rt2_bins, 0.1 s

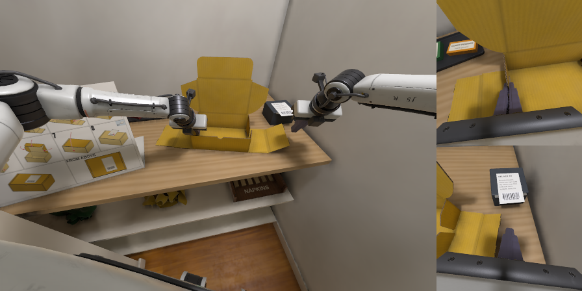R 678 -186 921, 48 6 -88, 12 -99 0, 0. L 629 227 870, 59 8 -81, 13 -99 0, 3. Base. Head 13 45. Camera 148 17 1296, 69 16 -71, 22 -98 0

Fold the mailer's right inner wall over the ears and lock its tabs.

0 127 132 119 128 128 128 255 128 128 128 128 128 128 255 128 128 128 128 128
